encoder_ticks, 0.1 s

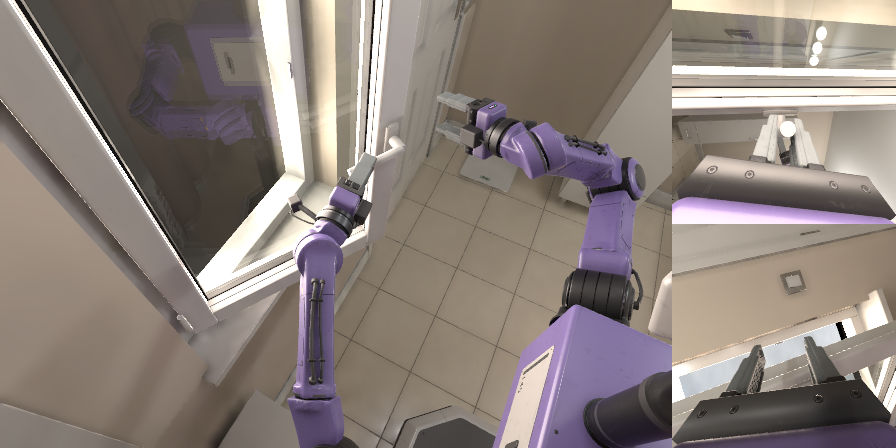R joints 154 90 71 134 20 106 117, 462 -410 1349, 88 -40 -26, -22 16 -96, 56. L joints 84 3 115 68 -33 -33 -149, 550 -237 1315, 5 -99 12, -17 11 98, 21. Torso joints 782. Camera 327 265 1901, 29 -49 -82, -87 -49 -1
3805,3070,2853,3567,2280,3253,3376,56,3006,2081,3360,2827,1678,1677,349,21,782

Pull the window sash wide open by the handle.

3806,3069,2854,3570,2279,3257,3375,56,2967,2186,3388,2983,1737,1594,378,0,782
